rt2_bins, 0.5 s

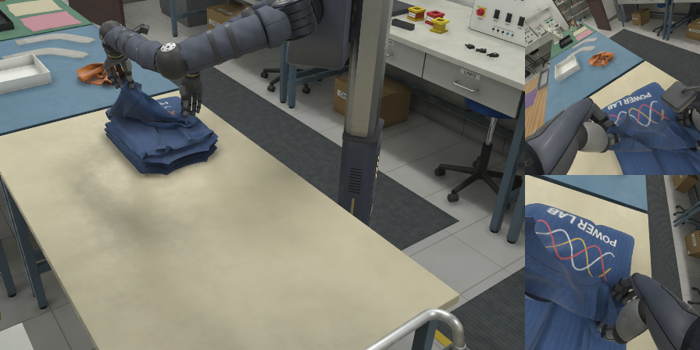R 479 68 909, -11 47 -88, 39 -79 -47, 50, tips 15 14 125, 21 79 126, 4 79 125, -12 80 121, -28 82 109. L 626 150 1028, -25 -6 -97, -72 68 14, 0, tips 14 -39 126, 17 -54 126, 5 -51 127, -13 -47 122, -28 -49 109. Base. Camera -311 1665 1783, 26 -80 -54, -95 -31 0

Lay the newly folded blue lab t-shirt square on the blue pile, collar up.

0 129 134 128 128 128 128 122 128 128 128 128 128 128 128 128 128 128 128 128 128 128 128 128 128 128 128 128 128 255 128 128 128 128 128 128 128 128 128 128 128 128 128 128 128 128 128 128
